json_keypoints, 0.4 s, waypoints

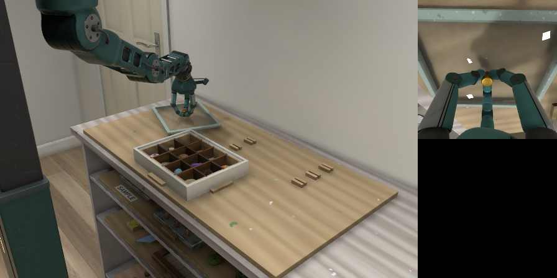R 603 339 48, 0 0 -100, -73 -68 0, 9, tips 0 -13 151, 10 6 151, -11 7 151. Base. Camera -257 -938 694, 54 71 -45, 79 -61 -1
{"arm": {"points": [603.3, 338.4, 168.4, 613.5, 348.4, 48.4, 592.3, 328.9, 48.4], "thumb": [0.0, -13.4, 151.2], "index": [10.0, 5.8, 151.1], "middle": [-11.3, 6.5, 151.3]}, "base": [0.0, 0.0, 0.000]}

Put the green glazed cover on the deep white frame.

{"arm": {"points": [603.6, 338.8, 179.6, 612.8, 347.9, 59.6, 593.9, 330.4, 59.6], "thumb": [0.0, 5.1, 140.7], "index": [-12.1, -7.2, 134.5], "middle": [12.0, -7.2, 134.4]}}
